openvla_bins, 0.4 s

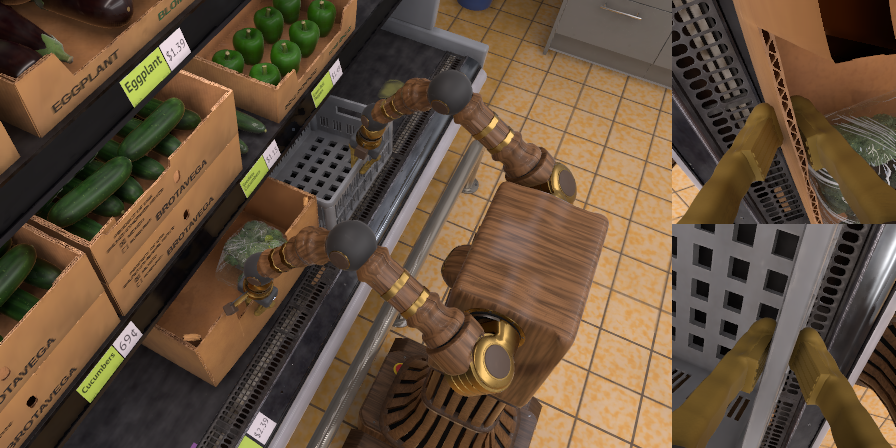R 67 -164 1738, -16 52 84, 87 47 -13, 10. L -199 206 1516, -16 52 84, -85 -50 15, 4. Camera 1493, 4 -58 -81

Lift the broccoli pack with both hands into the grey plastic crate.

128 128 128 128 128 128 1 128 128 128 128 128 128 0
